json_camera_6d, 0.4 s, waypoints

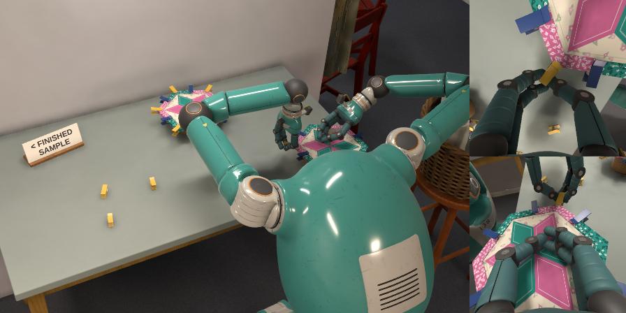R 279 -60 2028, -74 68 4, -44 -52 73, 0, tips 0 -9 143, 12 2 146, -12 -1 142. L 158 -35 2014, -7 65 76, 56 65 -51, 0, tips 0 6 145, 12 -11 147, -12 -5 145. Base. Camera 2182, 5 -74 -67
{"right": {"position": [0.279, -0.060, 2.028], "rotation": [-0.514, -0.524, -0.679, -0.441, -0.518, 0.733], "gripper": 0.000, "thumb": [0.000, -0.009, 0.143], "index": [0.012, 0.002, 0.146], "middle": [-0.012, -0.001, 0.142]}, "left": {"position": [0.158, -0.035, 2.014], "rotation": [0.828, -0.389, 0.404, 0.557, 0.654, -0.511], "gripper": 0.000, "thumb": [0.000, 0.006, 0.145], "index": [0.012, -0.011, 0.147], "middle": [-0.012, -0.005, 0.145]}, "base": [0.000, 0.000, 0.000]}

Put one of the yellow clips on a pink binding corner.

{"right": {"position": [0.282, -0.048, 2.035], "rotation": [-0.524, -0.517, -0.676, -0.447, -0.509, 0.736], "gripper": 0.000, "thumb": [0.000, -0.010, 0.143], "index": [0.012, 0.002, 0.145], "middle": [-0.012, 0.005, 0.147]}, "left": {"position": [0.181, -0.036, 2.016], "rotation": [0.828, -0.388, 0.405, 0.557, 0.654, -0.512], "gripper": 0.000, "thumb": [0.000, 0.002, 0.144], "index": [0.012, -0.002, 0.144], "middle": [-0.012, -0.004, 0.145]}, "base": [0.000, 0.000, 0.000]}
